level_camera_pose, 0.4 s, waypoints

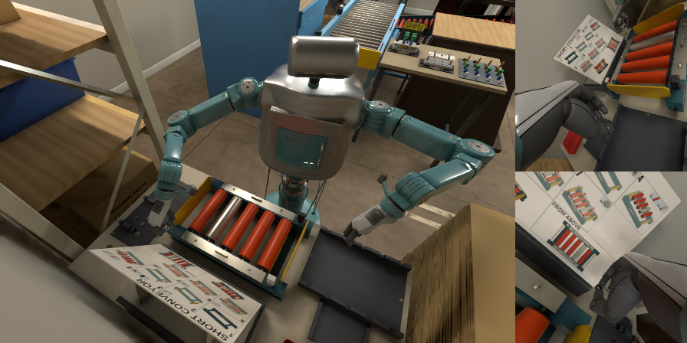R -315 801 416, -1 100 -1, -48 -1 -88, 3, tips 18 33 106, 18 59 108, 7 43 69. L 304 694 340, -1 100 0, 89 1 45, 20, tips 15 -29 125, 21 -64 125, 4 -64 125. Base. Camera 941, 1 76 65, 100 -1 0
R421700354499600499452499412003t500500500i500500500m500500500 L576673335499600500589501545020t500500500i500500500m500500500 B500500500

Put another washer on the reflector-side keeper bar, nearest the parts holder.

R441709351499600499452499412000t500501499i500498499m500500501 L576673335499600500589501545021 B500501500
